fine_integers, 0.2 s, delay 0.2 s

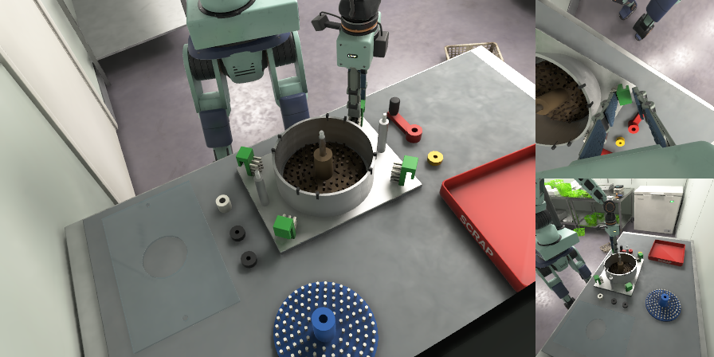R 372 244 939, 0 0 -100, -90 44 0, 36. Base. Camera 1020 76 1578, -60 -5 -80, 11 98 -14
37177,24403,93891,-16560,26687,76,3603,0,0,0

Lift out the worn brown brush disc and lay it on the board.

37181,24410,93870,-16556,26694,81,4194,-3,-7,0
